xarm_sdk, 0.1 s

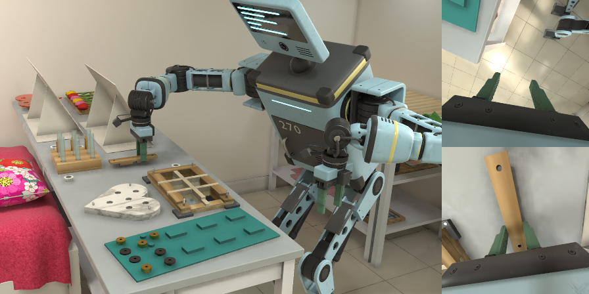R 496 -414 29, 0 -1 -100, -26 -97 1, 31. L 385 335 87, 0 0 -100, -100 1 0, 62. Base. Camera 1507 1114 727, -63 -69 -34, -75 67 3
right.set_servo_cartesian([495.9, -414.3, 28.9, 179.6, 0.0, -15.2])
right.set_gripper_position(239)
left.set_servo_cartesian([385.5, 334.7, 86.9, 180.0, -0.2, -90.4])
left.set_gripper_position(478)
base.move(0.0, 0.0, 0.0)

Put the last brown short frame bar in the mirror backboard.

right.set_servo_cartesian([495.7, -412.9, 59.2, 179.6, 0.0, -15.2])
right.set_gripper_position(0)
left.set_servo_cartesian([385.3, 334.8, 87.0, 180.0, -0.2, -90.4])
left.set_gripper_position(473)
base.move(0.1, -0.1, 0.0)
